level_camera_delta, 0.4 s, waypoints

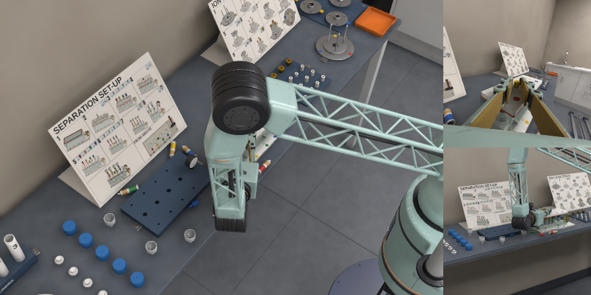R 86 1366 1156, 13 8 99, 99 -1 -13, 24. Camera 1492, 1 78 62, 100 -1 0

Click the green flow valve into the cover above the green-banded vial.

R494471469485512511500
